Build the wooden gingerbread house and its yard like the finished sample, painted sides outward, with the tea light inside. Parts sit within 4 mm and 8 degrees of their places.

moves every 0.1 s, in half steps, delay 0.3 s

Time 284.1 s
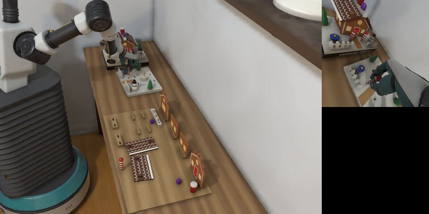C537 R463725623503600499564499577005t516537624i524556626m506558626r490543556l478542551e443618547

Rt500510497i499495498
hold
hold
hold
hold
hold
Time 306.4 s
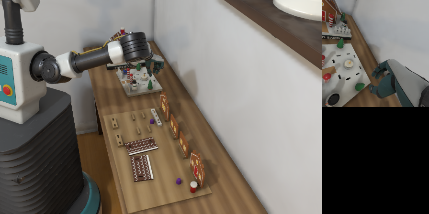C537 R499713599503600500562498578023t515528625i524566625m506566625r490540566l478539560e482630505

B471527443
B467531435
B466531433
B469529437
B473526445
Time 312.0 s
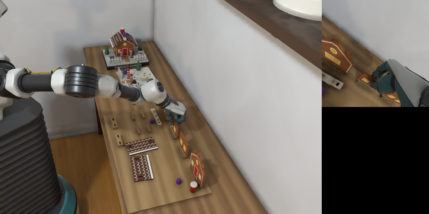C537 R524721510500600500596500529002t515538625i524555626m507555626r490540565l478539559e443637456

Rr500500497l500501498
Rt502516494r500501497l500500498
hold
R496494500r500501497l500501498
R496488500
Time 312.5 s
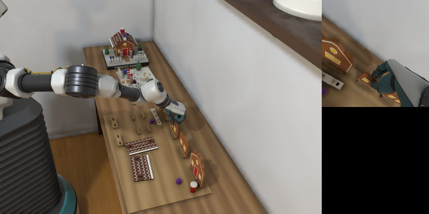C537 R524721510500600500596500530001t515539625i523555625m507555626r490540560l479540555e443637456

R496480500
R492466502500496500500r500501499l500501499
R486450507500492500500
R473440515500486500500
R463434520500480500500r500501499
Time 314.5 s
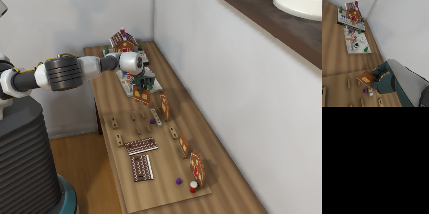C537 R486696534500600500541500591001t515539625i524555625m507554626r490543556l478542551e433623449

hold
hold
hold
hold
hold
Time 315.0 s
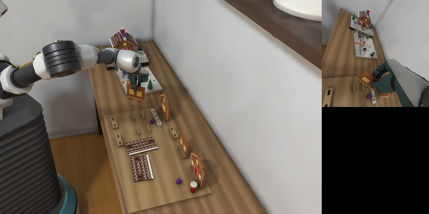C537 R480697538501600500530500595001t515539625i524555625m507554626r490543556l478542551e432616454

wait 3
B502500503
B509499510
R496498500 B518499521
B528499532
B536499541
B541499547
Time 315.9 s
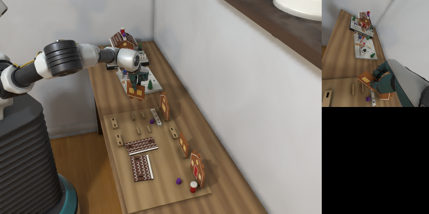C537 R481696541501600500528500596001t515539625i524555625m507554626r490543556l478542551e433616456

R498498504500498500500 B545500551
B547500554
R496496502500500500500 B545500553
B541499548
B536499542
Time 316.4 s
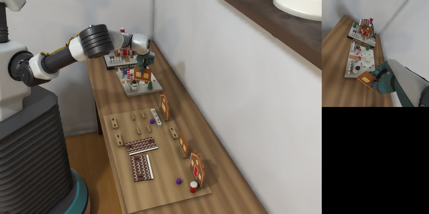C537 R486697582500600500512500599001t515539625i524555625m507554626r490543556l478542551e452616487

B529499534
B520500524
B511500512
hold
R496494492
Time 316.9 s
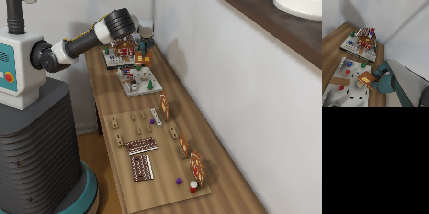C537 R485697623500600499496501600001t515539625i524555625m507554626r490543556l478542551e468616527

hold
hold
hold
hold
hold
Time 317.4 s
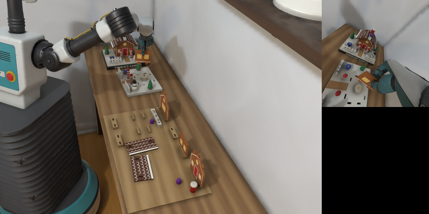C537 R485696624500600500495500600001t515539625i524555625m507554626r490543556l478542551e468616528

hold
B499499500
B495497500
B490494500
B490493500
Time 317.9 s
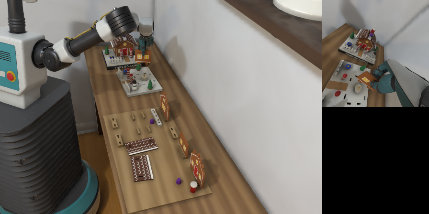C537 R485697624500600500495500600001t515539625i524555625m507554626r490543556l478542551e468616529

hold
hold
hold
Rt500516494i499493498
hold
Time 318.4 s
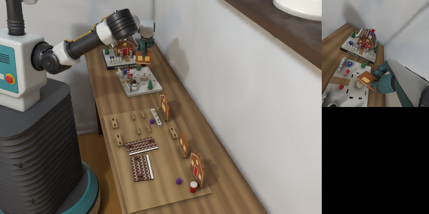C537 R486696619500600501495499600001t515539625i524555625m507554626r490543556l478542551e469616524

hold
hold
hold
hold
R498504494500496500500
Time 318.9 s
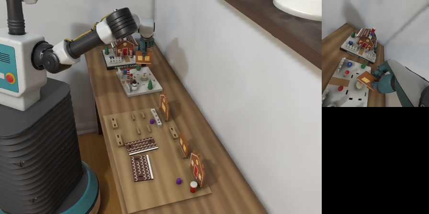C537 R486697620500600500495500600001t515539625i524555626m507554626r490543556l478542551e469616525

R503514490500490498500
R507528482502482498500
R509540476502476498500
R514552469502470498500
R514560465502466496500
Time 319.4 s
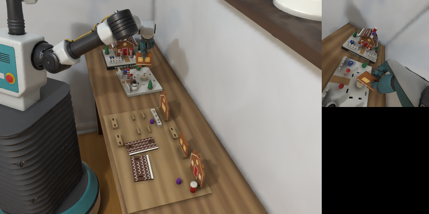C537 R486699619501600500491500600001t515539625i524555626m507554626r490543556l478542551e469617524

R514558469502468496500
R510552472500474496500
R505536482500482496500
R501526488500490498500
R500514492
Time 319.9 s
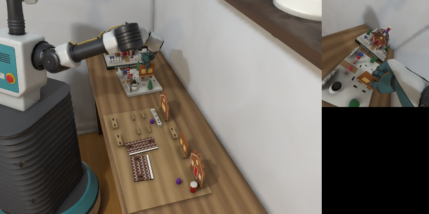C537 R490713612502600503466498594001t515539625i524555626m507554626r490543556l478542551e475628522

R498508496
hold
hold
hold
R496496496
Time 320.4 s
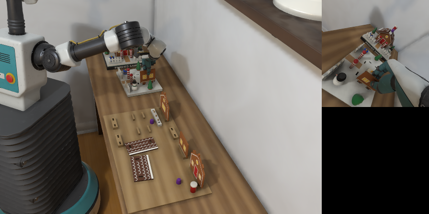C537 R491719611503600503460499592001t515539625i524555626m507554626r490543556l478542551e475628526

hold
hold
hold
hold
hold
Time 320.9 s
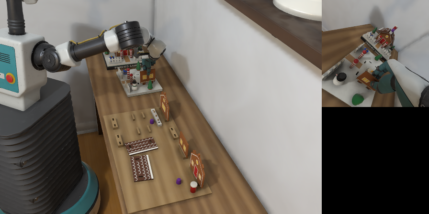C537 R491719611503600503460499592001t515539625i524555626m507554626r490543556l478542551e475628526

Rt501516495i498492497
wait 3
R496496496502500502500
R496498496504502504500
R498498496
hold
R496498496
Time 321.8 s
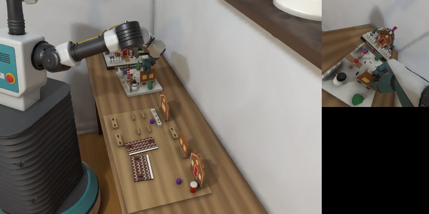C537 R491719611503600503460498592001t515539625i524555626m507554626r490543556l478542551e475629526

R494502496
R496502498
R496504498
R496496498
hold
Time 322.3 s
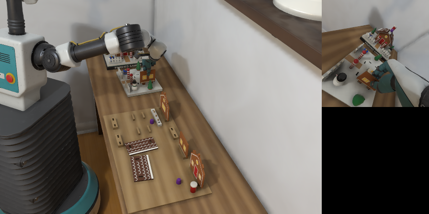C537 R491720610501600504461496592001t515539625i524555626m507554626r490543556l478542551e476630524

hold
hold
hold
hold
R496496496
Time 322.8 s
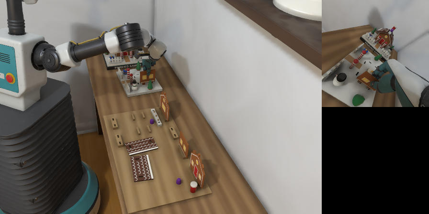C537 R491720611501600504461497592001t515539625i524555626m507554626r490543556l478542551e476630525

R496496496498500498500
R496496496496500498500
hold
R496498496
R498500496
R498502496
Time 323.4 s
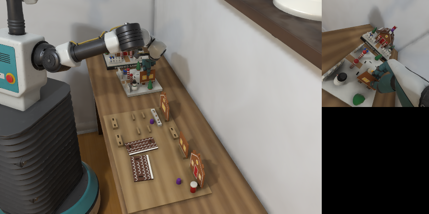C537 R491720610502600502461498592001t515539625i524555626m507554626r490543556l478542551e476630525

R496504498t502516494m499492496
R496496498
hold
hold
hold
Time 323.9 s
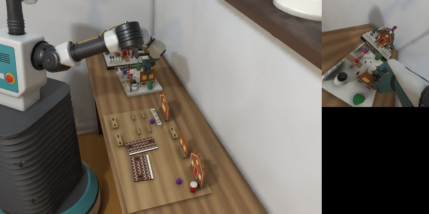C537 R491720610502600503461499592001t515539625i524555625m506554626r490543556l478542551e476629526

hold
hold
R496492498
R496490498
R496490496
R496492496
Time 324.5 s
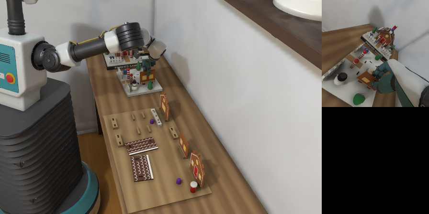C537 R491720610502600502461499592001t515538625i524555625m506554626r490543556l478542551e476629525

hold
hold
hold
hold
hold
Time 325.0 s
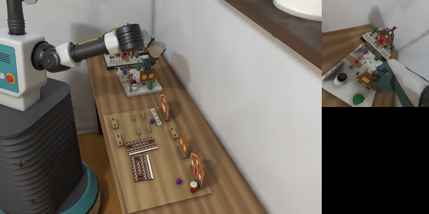C537 R491719610502600502461499592001t515538625i524555625m506554626r490543556l478542551e476630524

R496498498498498500500
R496500498
R498500500
R496502498
R498502496
R496502496
R496502498
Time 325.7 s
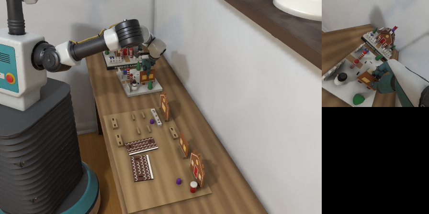C537 R491720610502600501460500592001t515538625i524555625m506554626r490543556l478542551e475627528

R496504498
R498506498
R496506496
R496506496
hold
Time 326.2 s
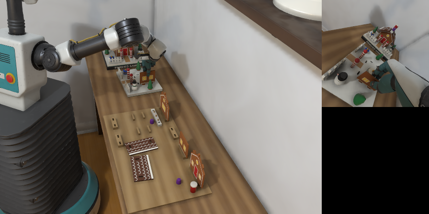C537 R491721610502600502460499592001t515538625i524555625m506554626r490543556l478542551e475627529

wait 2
Rt501513496i499494498m500495498
Rt500504498i500498499m500498499
Rt500499500i500501500m500501500
Rt500497500i500503500m500503500
Rt500496500i500505500m500505500
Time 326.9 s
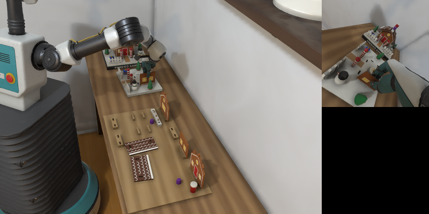C537 R491723610502600501460499592001t515538625i524555626m507554626r490543556l478542551e475627531

Rt500494500i500507500m500507500r500500503l501498502
R496496498t500496500i500504500m500504500r500499504l500499503
Rt500499500i500501500r500498507l500498505
Rt500498500i500502500m500503500r500499504l500499503
R498488496r499501503
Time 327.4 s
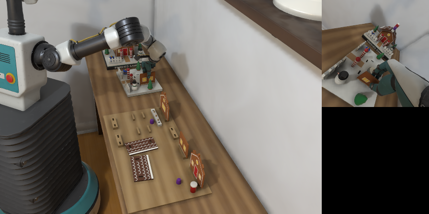C537 R491723610502600501460499592014t515532625i524562625m507561626r490542557l478541552e475627531

R498478496r500500502l501500502
R498460496500502500500r500500502
R502444496500504500500t500497500i500502500m500502500
R514424493500510500500r500499501l500500502
R525412489500514500500r500499501
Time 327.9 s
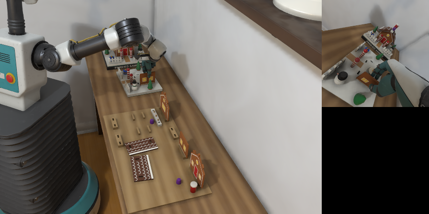C537 R491721610502600501460499592019t515530625i524564626m507564626r490541564l479539557e475627529

R541406486500522500500t500499499r500499501
R551408485500528500500
R559418483500534502500
R561430481500536502500
R565448482500536500500
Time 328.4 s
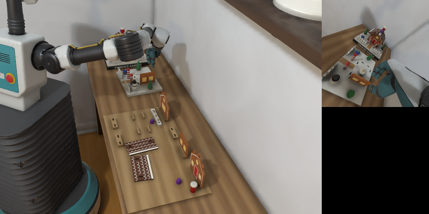C537 R498702609502600501472499596024t515527624i524566626m507566626r490540566l478539559e476634515

R565466482500536500500
R561482483498534500500
R553492485498530500500
R539496490500520500500
R522496493500514500500
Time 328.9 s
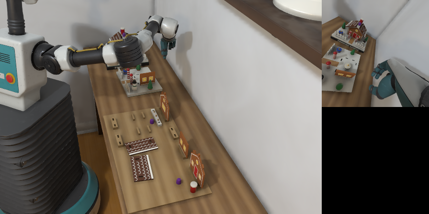C537 R514689605501600501502499600024t515527624i524566626m507566626r490540566l478539559e475637510

R510496495
R500496496500502498500
hold
hold
hold
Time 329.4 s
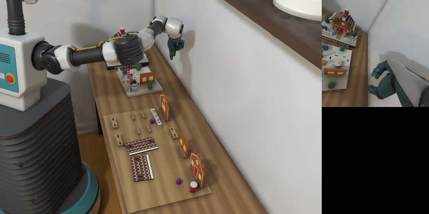C537 R523688603501600500516500599024t515527624i524566626m507566626r490540566l478539559e475635512

B499501497
B497503487
B494506472
B491509458
B489513446
B487515436
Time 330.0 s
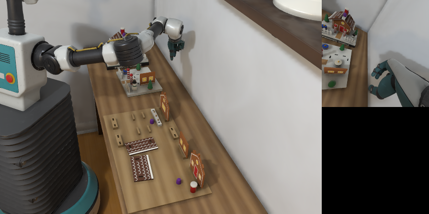C537 R523689600501600500517500598024t515527624i524566626m507566626r490540566l478539559e474636509

B485517429
B484517425
B485518425
B486517427
B487516434
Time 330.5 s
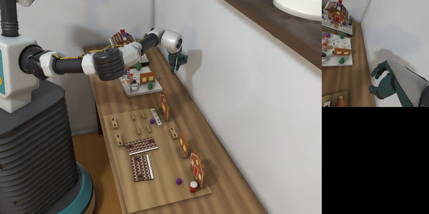C537 R524688561501600500537500593024t515527624i524566626m507566626r490540566l478539559e458636482

B488513441
B490510453
B493507466
B496505481
hold
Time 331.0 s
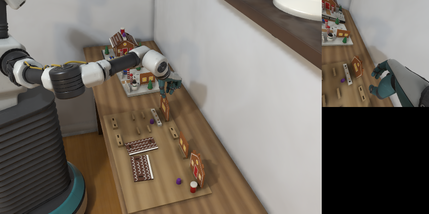C537 R513688514501600500559499581024t515527624i524566626m507566626r490540566l478539559e430636454

hold
hold
hold
hold
hold
